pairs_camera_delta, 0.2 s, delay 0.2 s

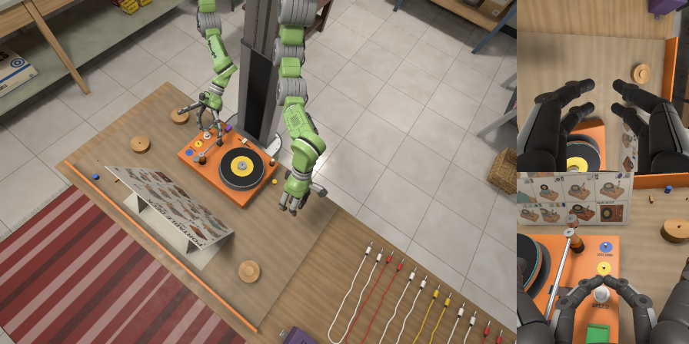R -236 -183 1135, -43 87 25, -85 -48 21, 126, tips 18 -98 131, 18 104 128, -18 7 145, -18 -7 146. L 115 115 923, -8 72 69, -60 51 -61, 22, tips 19 20 146, 18 -18 146, -18 -19 147, -18 20 147. Base. Camera 1114, 10 -43 -90

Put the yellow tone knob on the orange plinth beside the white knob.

R: position x=-88 y=+16 z=-40 rotation rx=-0.4 ry=-0.7 rz=+1.8 thumb thumb_x=+0 thumb_y=+0 thumb_z=+0 index index_x=+0 index_y=+0 index_z=-1 middle middle_x=+0 middle_y=-2 middle_z=+0 ring ring_x=+0 ring_y=+2 ring_z=-1 | L: position x=-12 y=-33 z=+86 rotation rx=+8.1 ry=+2.3 rz=+3.5 grip=+12 thumb thumb_x=+0 thumb_y=+5 thumb_z=+0 index index_x=+0 index_y=-6 index_z=+0 middle middle_x=+0 middle_y=-8 middle_z=+0 ring ring_x=+0 ring_y=+6 ring_z=+0 | base forward=+0 left=+0 turn_left=+0.0
